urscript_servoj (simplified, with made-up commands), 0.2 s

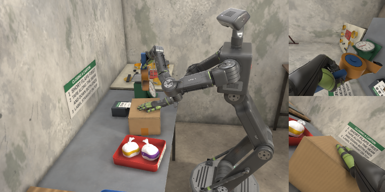R joints 55 6 -96 81 -10 -52 87, 519 134 77, 39 20 -90, 81 39 44, 31, tips 58 103 74, 26 144 96, 4 154 101, -18 145 97, -40 123 85. L joints 71 13 -52 86 49 -64 -35, 623 -42 378, 69 2 -73, -14 98 -11, 16, tips 19 -23 125, 22 -54 125, 5 -52 123, -11 -48 113, -23 -39 101. Torso joints 471. Base. Camera 12 1485 959, 34 -83 -45, -93 -35 -5
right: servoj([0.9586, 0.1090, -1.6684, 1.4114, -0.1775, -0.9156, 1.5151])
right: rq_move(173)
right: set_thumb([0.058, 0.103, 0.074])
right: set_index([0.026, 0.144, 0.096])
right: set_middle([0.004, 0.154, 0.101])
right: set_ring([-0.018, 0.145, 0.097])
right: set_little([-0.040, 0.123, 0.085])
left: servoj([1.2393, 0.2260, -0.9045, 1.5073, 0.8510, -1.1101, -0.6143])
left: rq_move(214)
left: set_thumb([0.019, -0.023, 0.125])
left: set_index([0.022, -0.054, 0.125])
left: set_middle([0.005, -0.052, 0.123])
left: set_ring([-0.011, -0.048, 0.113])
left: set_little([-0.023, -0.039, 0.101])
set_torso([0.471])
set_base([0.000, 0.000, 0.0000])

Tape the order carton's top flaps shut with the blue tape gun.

right: servoj([0.9607, 0.1035, -1.6769, 1.3910, -0.1282, -0.9079, 1.4952])
right: rq_move(214)
right: set_thumb([0.054, 0.104, 0.075])
right: set_index([0.026, 0.139, 0.102])
right: set_middle([0.005, 0.147, 0.108])
right: set_ring([-0.017, 0.139, 0.103])
right: set_little([-0.040, 0.122, 0.085])
left: servoj([1.1881, 0.2328, -0.9181, 1.5134, 0.8204, -1.0636, -0.6160])
left: rq_move(254)
left: set_thumb([0.016, -0.062, 0.109])
left: set_index([0.019, -0.035, 0.115])
left: set_middle([0.005, -0.047, 0.120])
left: set_ring([-0.010, -0.038, 0.106])
left: set_little([-0.018, -0.033, 0.096])
set_base([0.000, 0.000, -0.0002])
